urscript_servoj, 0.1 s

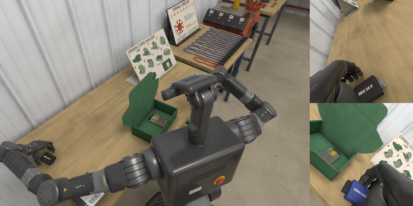R joints 40 59 -18 119 80 -77 -4, 441 -249 953, 6 6 -100, 71 70 9, 38, tips 14 16 124, 20 69 126, 4 70 125, -12 69 122, -28 65 109. L joints 35 63 -4 51 92 -89 -79, 432 601 832, 1 -2 -100, -67 74 -2, 72, tips 15 -3 124, 21 -90 125, 4 -90 125, -12 -91 122, -27 -91 109. Torso joints 248. Base. Camera -308 288 1796, 65 -27 -71, -38 -93 0
servoj([0.6916, 1.0358, -0.3181, 2.0826, 1.3914, -1.3477, -0.0781]) # right
rq_move(153) # right
set_thumb([0.014, 0.016, 0.124]) # right
set_index([0.020, 0.069, 0.126]) # right
set_middle([0.004, 0.070, 0.125]) # right
set_ring([-0.012, 0.069, 0.122]) # right
set_little([-0.028, 0.065, 0.109]) # right
servoj([0.6043, 1.1065, -0.0756, 0.8931, 1.6077, -1.5515, -1.3778]) # left
rq_move(64) # left
set_thumb([0.015, -0.003, 0.124]) # left
set_index([0.021, -0.090, 0.125]) # left
set_middle([0.004, -0.090, 0.125]) # left
set_ring([-0.012, -0.091, 0.122]) # left
set_little([-0.027, -0.091, 0.109]) # left
set_torso([0.248])
set_base([0.000, 0.000, 0.0000])

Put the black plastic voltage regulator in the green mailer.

rq_move(192) # right
set_thumb([0.017, 0.060, 0.108]) # right
set_index([0.020, 0.044, 0.117]) # right
set_middle([0.004, 0.056, 0.121]) # right
set_ring([-0.012, 0.062, 0.120]) # right
servoj([0.5859, 1.0871, -0.0744, 0.8726, 1.6012, -1.5268, -1.4076]) # left
rq_move(65) # left
set_thumb([0.015, -0.004, 0.124]) # left
set_index([0.021, -0.091, 0.125]) # left
set_middle([0.004, -0.091, 0.125]) # left
set_ring([-0.012, -0.090, 0.122]) # left
set_little([-0.028, -0.092, 0.108]) # left
